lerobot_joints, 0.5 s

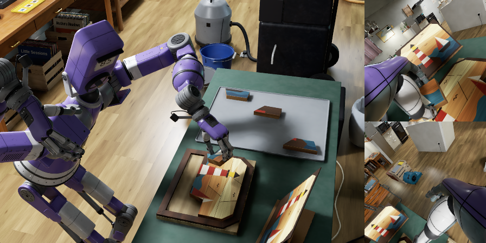R joints 70 123 17 88 117 -96 96, 326 -422 503, 62 53 -57, 40 -85 -35, 96, tips 15 -12 123, 21 106 124, 4 106 125, -13 107 122. L joints 143 33 -105 111 59 -52 66, 571 -6 136, 22 -9 -97, -86 45 -24, 49, tips 15 -14 124, 24 -78 125, 6 -78 125, -10 -43 56. Torso joints 352. Base. Camera 845 -1161 1151, -26 76 -59, 95 30 -4
{"right_j1.pos": 70.1, "right_j2.pos": 122.7, "right_j3.pos": 16.7, "right_j4.pos": 88.4, "right_j5.pos": 117.2, "right_j6.pos": -96.0, "right_j7.pos": 96.4, "right_grip.pos": 100, "right_thumb_x.pos": 14.9, "right_thumb_y.pos": -12.0, "right_thumb_z.pos": 123.1, "right_index_x.pos": 21.1, "right_index_y.pos": 105.6, "right_index_z.pos": 124.2, "right_middle_x.pos": 3.9, "right_middle_y.pos": 106.3, "right_middle_z.pos": 125.3, "right_ring_x.pos": -12.6, "right_ring_y.pos": 106.7, "right_ring_z.pos": 121.6, "left_j1.pos": 143.1, "left_j2.pos": 33.1, "left_j3.pos": -105.2, "left_j4.pos": 111.0, "left_j5.pos": 58.8, "left_j6.pos": -52.1, "left_j7.pos": 66.2, "left_grip.pos": 51, "left_thumb_x.pos": 14.9, "left_thumb_y.pos": -14.3, "left_thumb_z.pos": 124.4, "left_index_x.pos": 23.6, "left_index_y.pos": -78.3, "left_index_z.pos": 125.4, "left_middle_x.pos": 5.9, "left_middle_y.pos": -78.3, "left_middle_z.pos": 125.4, "left_ring_x.pos": -10.0, "left_ring_y.pos": -42.8, "left_ring_z.pos": 55.9, "t1.pos": 351.6, "forward.pos": 0.0, "left.pos": 0.0, "turn_left.pos": 0.0}

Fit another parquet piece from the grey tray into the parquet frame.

{"right_j1.pos": 70.1, "right_j2.pos": 122.8, "right_j3.pos": 16.8, "right_j4.pos": 88.2, "right_j5.pos": 117.4, "right_j6.pos": -96.1, "right_j7.pos": 96.3, "right_grip.pos": 100, "right_thumb_x.pos": 14.9, "right_thumb_y.pos": -12.0, "right_thumb_z.pos": 123.1, "right_index_x.pos": 21.1, "right_index_y.pos": 105.6, "right_index_z.pos": 124.3, "right_middle_x.pos": 3.9, "right_middle_y.pos": 106.3, "right_middle_z.pos": 125.3, "right_ring_x.pos": -12.6, "right_ring_y.pos": 106.7, "right_ring_z.pos": 121.6, "left_j1.pos": 140.6, "left_j2.pos": 7.4, "left_j3.pos": -101.7, "left_j4.pos": 97.1, "left_j5.pos": 63.0, "left_j6.pos": -70.0, "left_j7.pos": 88.0, "left_grip.pos": 35, "left_thumb_x.pos": 16.2, "left_thumb_y.pos": -37.1, "left_thumb_z.pos": 120.4, "left_index_x.pos": 22.7, "left_index_y.pos": -67.0, "left_index_z.pos": 123.8, "left_middle_x.pos": 6.4, "left_middle_y.pos": -65.9, "left_middle_z.pos": 122.5, "left_ring_x.pos": -9.9, "left_ring_y.pos": -42.0, "left_ring_z.pos": 56.4, "t1.pos": 351.0, "forward.pos": 0.1, "left.pos": 0.1, "turn_left.pos": 0.0}
